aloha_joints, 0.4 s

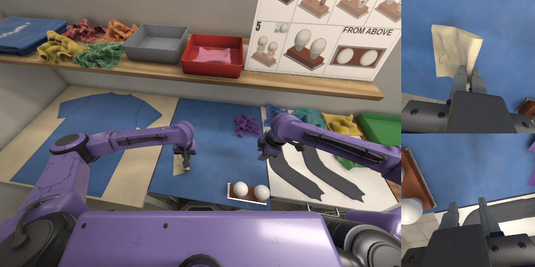R joints 98 79 70 133 -69 -96 5, 368 -275 137, 0 0 -100, 98 -20 0, 36. L joints 67 36 93 118 -78 -107 114, 378 66 84, 0 -1 -100, -3 -100 1, 11. Torso joints 753. Base. Head 0 57. Camera 120 0 696, 54 0 -84, 0 -100 0
[1.165, 0.632, 1.614, 2.055, -1.353, -1.872, 1.988, 0.12, 1.709, 1.375, 1.213, 2.321, -1.201, -1.668, 0.084, 0.39, 0.753, 0.000, 0.000, 0.000, 0.000, 1.001]

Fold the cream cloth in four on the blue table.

[1.232, 0.683, 1.656, 2.121, -1.229, -1.948, 1.876, 0.08, 1.709, 1.375, 1.214, 2.322, -1.200, -1.669, 0.085, 0.39, 0.753, 0.000, 0.000, 0.000, 0.002, 1.002]
